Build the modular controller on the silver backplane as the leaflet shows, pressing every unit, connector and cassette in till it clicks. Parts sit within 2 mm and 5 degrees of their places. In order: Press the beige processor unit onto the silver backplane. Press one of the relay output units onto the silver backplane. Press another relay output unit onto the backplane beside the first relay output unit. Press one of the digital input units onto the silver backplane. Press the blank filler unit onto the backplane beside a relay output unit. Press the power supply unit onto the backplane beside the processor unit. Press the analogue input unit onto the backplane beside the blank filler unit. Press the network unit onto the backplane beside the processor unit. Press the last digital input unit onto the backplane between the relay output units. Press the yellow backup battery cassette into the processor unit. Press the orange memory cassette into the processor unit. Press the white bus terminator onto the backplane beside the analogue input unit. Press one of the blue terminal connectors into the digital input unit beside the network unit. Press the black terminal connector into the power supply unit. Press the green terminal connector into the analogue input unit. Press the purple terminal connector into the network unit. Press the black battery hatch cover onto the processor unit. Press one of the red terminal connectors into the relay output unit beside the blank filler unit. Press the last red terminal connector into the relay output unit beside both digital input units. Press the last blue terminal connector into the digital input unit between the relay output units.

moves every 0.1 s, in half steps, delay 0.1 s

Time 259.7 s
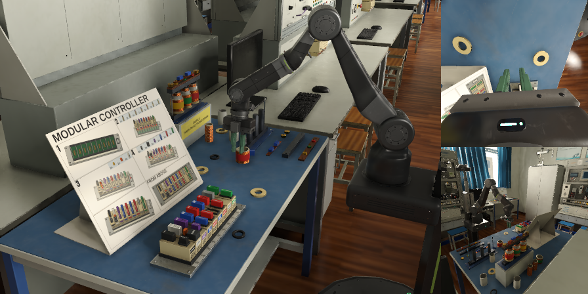C524 R514690658494599489588500453020e581569636

R532500618490558508500
R532500618491560510500
R529500620491560510503
R529498620493558511500
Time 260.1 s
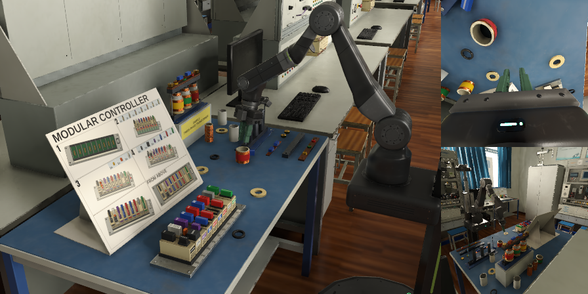C524 R520690680483598486563500423020e585568650

R529500622495558511500
R529510620497560512500
R529524614499558514500
R521552585499550512500
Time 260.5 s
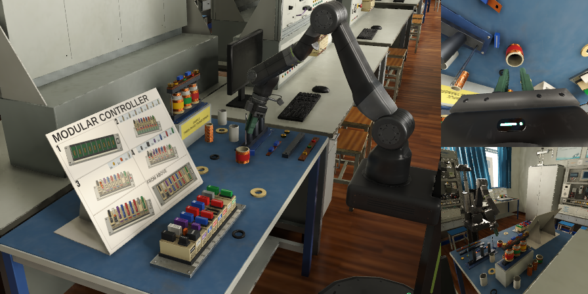C524 R526691706470595492524499403023e590570663

R512576552500540508500
R505568524501522504500
R503542505501508502500
R503520497
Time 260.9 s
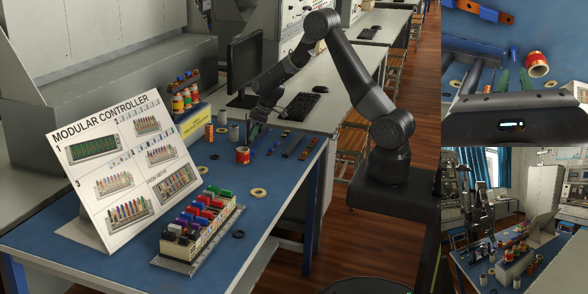C524 R529705720463593501495499400023e586576673

R501510496
hold
hold
hold
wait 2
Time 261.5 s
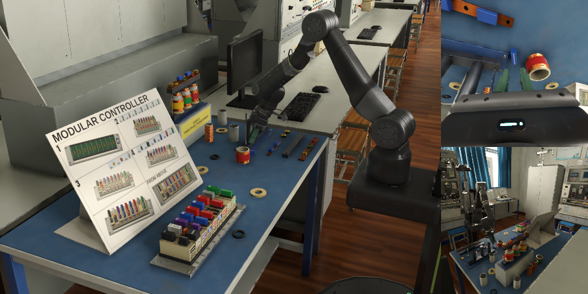C524 R529707720462593502494500400023e585578674

R501498496
hold
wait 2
R500508498
R500518498
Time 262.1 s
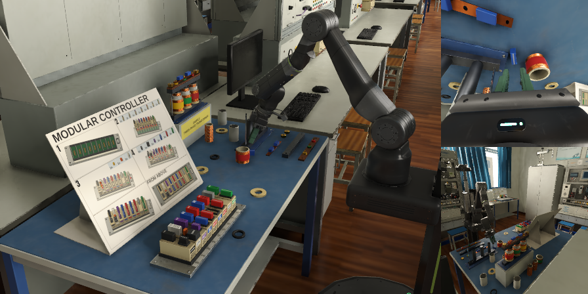C524 R529707719462593502495500400023e585578673

R501532496500498500500
R501540496
R501540496
R502530499
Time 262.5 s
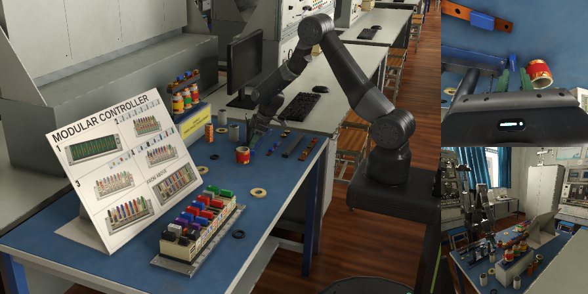C524 R529715719463593501495499400023e582582676

R502524499
R502520499
R500512498
hold
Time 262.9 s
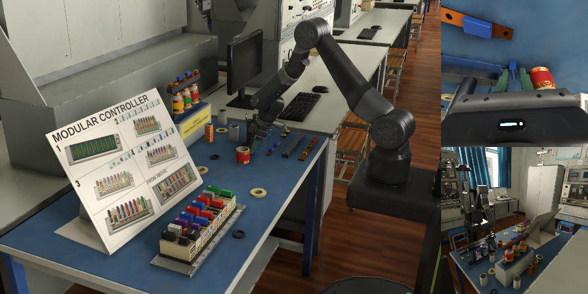C524 R529720719463593501495499400023e579585678

hold
R502498499502500500476
hold
hold
hold
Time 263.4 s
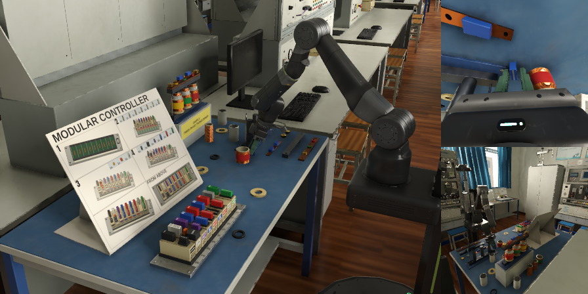C524 R529720719462593502495500400023e579586678

hold
hold
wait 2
R500482498
R500460498
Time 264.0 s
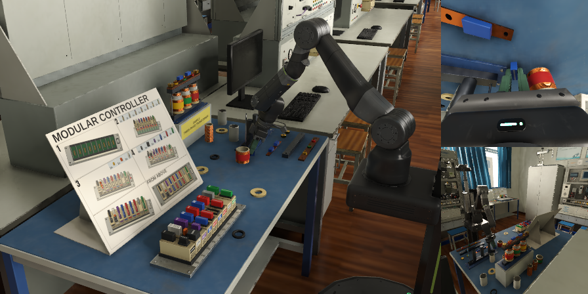C524 R529720719462593502495500400013e579586678

R500424498
R501396496500496500500
R496380483500482500500
R491386461500466500500
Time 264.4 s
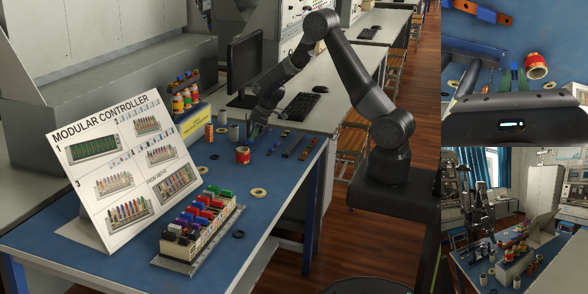C524 R529702718462593501498500400013e586577672

R479420421498448500500
R471458388498436500500
R465486370500432500500
R466496367500432500500
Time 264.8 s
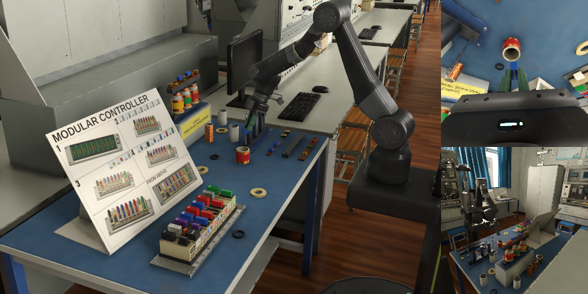C524 R523688700465593486537500407013e592568662

R468500365498432500500
R468500367498430500500
R469502368498430500500
R469502369500430500500
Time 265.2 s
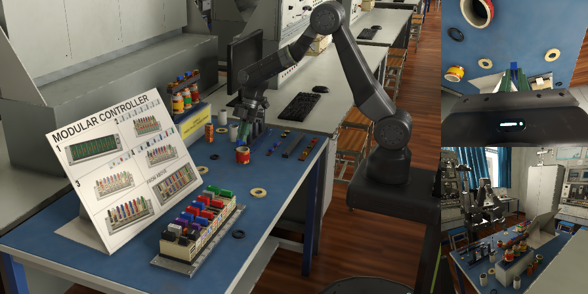C524 R516688672477593471577500437013e587568652

R469504369500432502500
R469504371498432501500
R470506372498432500500
R472508374500432500500
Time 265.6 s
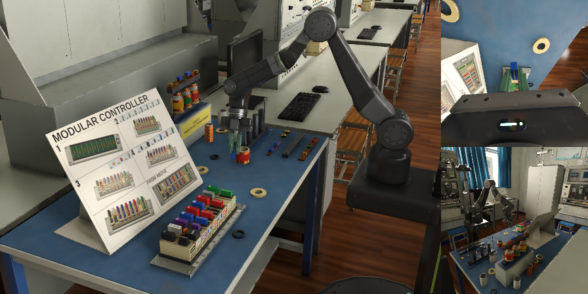C524 R509689645494593463599500483013e579571641

R472508374500432500500
R472508376498432500500
R471510378498432500500
R471510380498432501500
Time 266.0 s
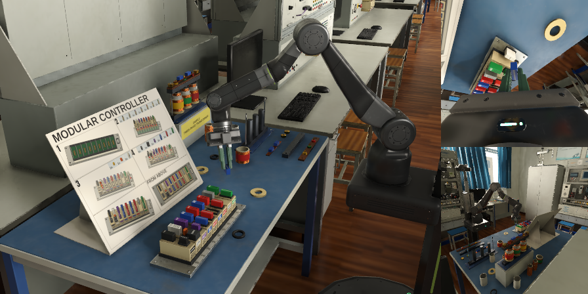C524 R503690621510593464596500527013e570578627

R471512380500434502500
R470514382500434500500
R471514386500436500500
R475514398498440501500
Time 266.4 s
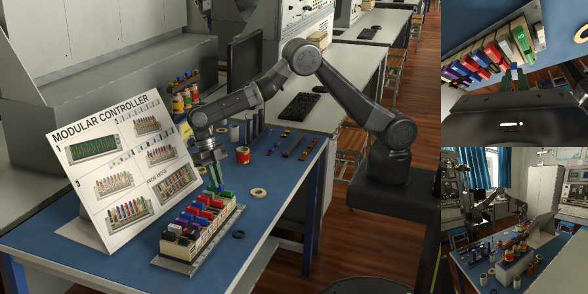C524 R495694592528593476567499575013e561590611

R482510428498458501500
R489504458500476500500
R496500481500488500500
R500500490500494500500
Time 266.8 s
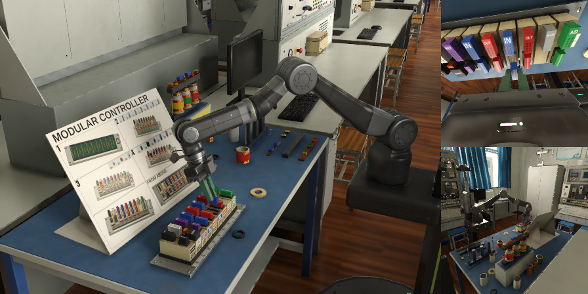C524 R491696578534593484543500590013e556601599

hold
hold
R502498500
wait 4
R503498503
hold
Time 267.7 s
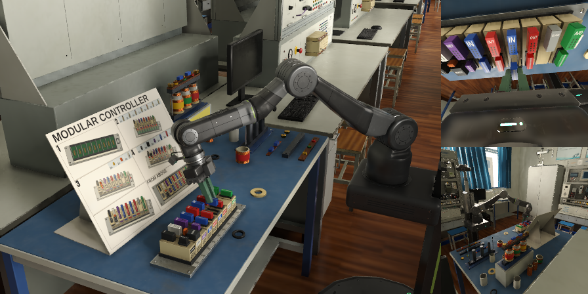C524 R491696577534593484542500591013e555602598

R503498503
hold
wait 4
R504504501
R503512503
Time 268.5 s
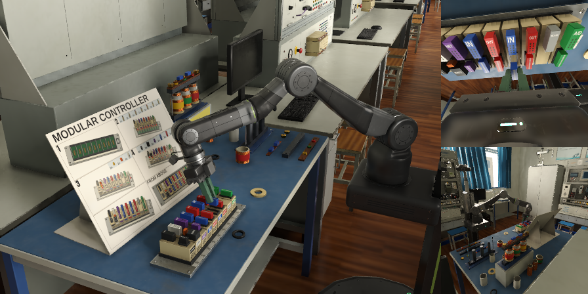C524 R491696578534593484542500591013e555602598

R503518503
R502520500
R502518500
R502514500
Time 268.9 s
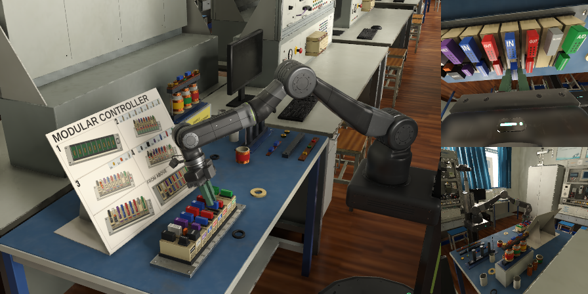C524 R492699578534593484542500591013e555604598

R502510500
R502508500
R504510501
R503514503
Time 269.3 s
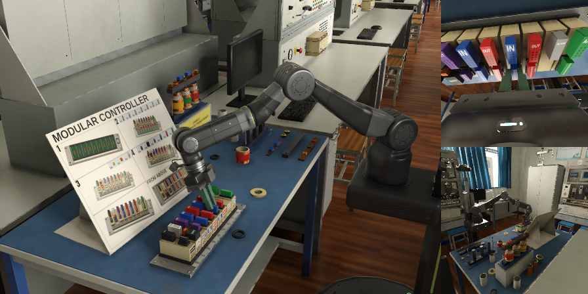C524 R491703578534593484542500591013e554605598

R503516503
R504524501
hold
hold
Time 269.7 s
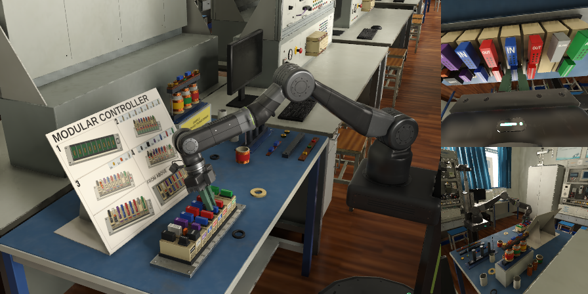C524 R491704578534593484542500591013e553606598

R504510501
R503500503502500500510
R503498503501500502508
hold
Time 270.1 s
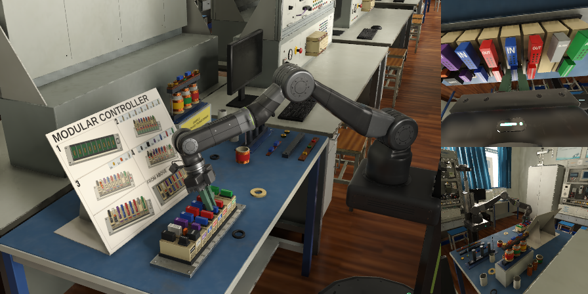C524 R491704578534593484542500591013e553606598

hold
R504496501500500500500
hold
R502498500
hold
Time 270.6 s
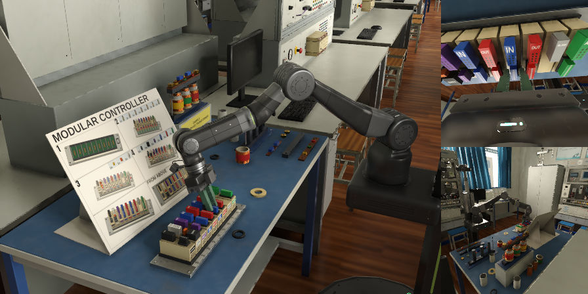C524 R492704578534593484542500591021e554605598

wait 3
R502478500
R502458500501500502526
R500436502508500518500
R496424501515500532540
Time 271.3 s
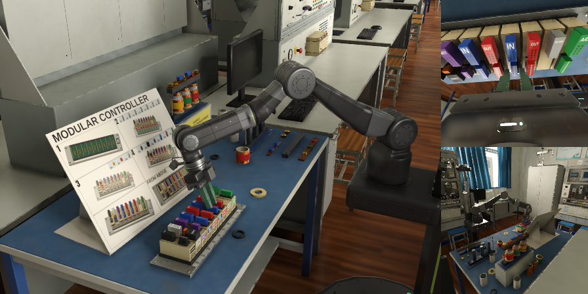C524 R491700578533593484542500591021e555603598

R493410496519498541540
R492410492520500546540
R491412488520500546540
R493418486519500541540
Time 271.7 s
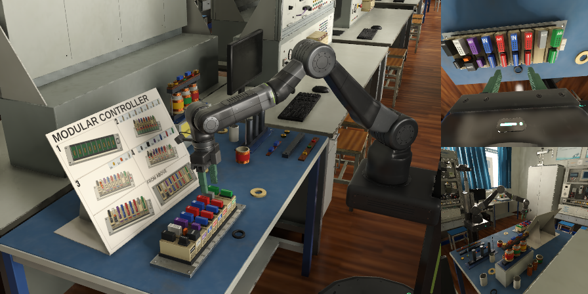C524 R489682577506600497542500591065e569585596

R494436490515500532524
R497458495510500521500
R499480498504500509500
hold
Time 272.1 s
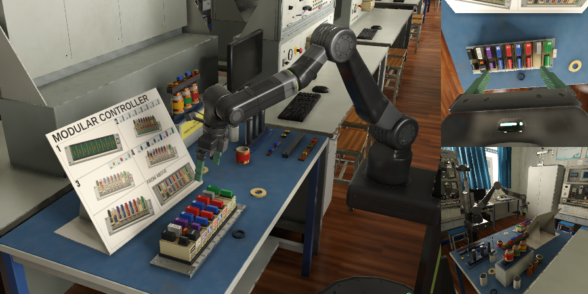C524 R488669575482598508542500591109e580576595

hold
hold
hold
hold
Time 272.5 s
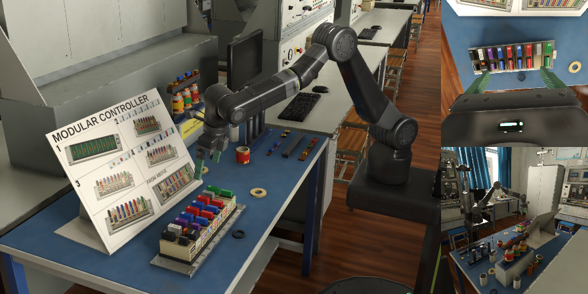C524 R487668574481598508542500591109e581576594

hold
hold
hold
hold
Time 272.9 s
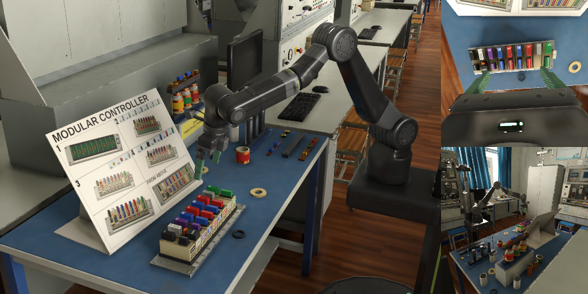C524 R487668574481598508542500591109e581576594

done
